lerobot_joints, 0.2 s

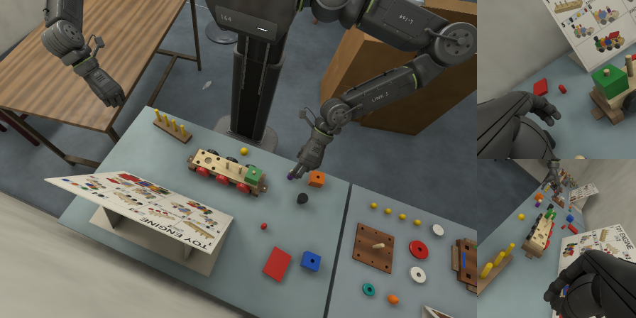R joints 74 74 -85 106 112 -56 -53, 452 -268 208, 0 0 -100, 26 97 0, 0, tips 9 40 101, 18 39 104, 6 37 57, -8 34 51, -18 33 46. L joints 51 88 -90 132 22 -41 83, 380 299 117, 0 -16 -99, -100 -6 1, 57, tips 12 -5 105, 20 -75 105, 6 -74 105, -8 -34 55, -18 -33 49. Torso joints 797. Base. Camera 780 215 801, -44 -12 -89, -38 92 6
{"right_j1.pos": 74.4, "right_j2.pos": 74.0, "right_j3.pos": -84.8, "right_j4.pos": 106.4, "right_j5.pos": 112.3, "right_j6.pos": -56.2, "right_j7.pos": -53.1, "right_grip.pos": 0, "right_thumb_x.pos": 8.5, "right_thumb_y.pos": 39.8, "right_thumb_z.pos": 100.8, "right_index_x.pos": 17.9, "right_index_y.pos": 38.9, "right_index_z.pos": 104.1, "right_middle_x.pos": 5.6, "right_middle_y.pos": 36.7, "right_middle_z.pos": 57.4, "right_ring_x.pos": -8.1, "right_ring_y.pos": 34.2, "right_ring_z.pos": 50.9, "right_little_x.pos": -18.3, "right_little_y.pos": 33.2, "right_little_z.pos": 45.9, "left_j1.pos": 51.5, "left_j2.pos": 88.0, "left_j3.pos": -89.8, "left_j4.pos": 132.3, "left_j5.pos": 22.2, "left_j6.pos": -41.0, "left_j7.pos": 82.8, "left_grip.pos": 71, "left_thumb_x.pos": 12.3, "left_thumb_y.pos": -4.6, "left_thumb_z.pos": 104.6, "left_index_x.pos": 20.3, "left_index_y.pos": -74.9, "left_index_z.pos": 105.4, "left_middle_x.pos": 5.7, "left_middle_y.pos": -74.2, "left_middle_z.pos": 105.4, "left_ring_x.pos": -8.1, "left_ring_y.pos": -34.0, "left_ring_z.pos": 55.2, "left_little_x.pos": -18.2, "left_little_y.pos": -33.2, "left_little_z.pos": 49.4, "t1.pos": 797.1, "forward.pos": 0.0, "left.pos": 0.0, "turn_left.pos": 0.0}

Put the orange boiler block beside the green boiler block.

{"right_j1.pos": 74.4, "right_j2.pos": 73.9, "right_j3.pos": -84.8, "right_j4.pos": 106.3, "right_j5.pos": 112.2, "right_j6.pos": -56.2, "right_j7.pos": -53.1, "right_grip.pos": 0, "right_thumb_x.pos": 10.4, "right_thumb_y.pos": 38.8, "right_thumb_z.pos": 101.3, "right_index_x.pos": 18.1, "right_index_y.pos": 40.2, "right_index_z.pos": 105.1, "right_middle_x.pos": 5.6, "right_middle_y.pos": 36.7, "right_middle_z.pos": 57.3, "right_ring_x.pos": -8.5, "right_ring_y.pos": 34.4, "right_ring_z.pos": 51.4, "right_little_x.pos": -17.7, "right_little_y.pos": 33.8, "right_little_z.pos": 46.3, "left_j1.pos": 48.3, "left_j2.pos": 91.7, "left_j3.pos": -91.8, "left_j4.pos": 128.8, "left_j5.pos": 16.1, "left_j6.pos": -37.0, "left_j7.pos": 83.6, "left_grip.pos": 71, "left_thumb_x.pos": 12.4, "left_thumb_y.pos": -4.3, "left_thumb_z.pos": 104.6, "left_index_x.pos": 20.3, "left_index_y.pos": -75.1, "left_index_z.pos": 105.4, "left_middle_x.pos": 5.7, "left_middle_y.pos": -74.4, "left_middle_z.pos": 105.4, "left_ring_x.pos": -8.1, "left_ring_y.pos": -34.0, "left_ring_z.pos": 55.3, "left_little_x.pos": -18.1, "left_little_y.pos": -33.2, "left_little_z.pos": 49.5, "t1.pos": 797.1, "forward.pos": 0.0, "left.pos": -0.1, "turn_left.pos": 0.0}
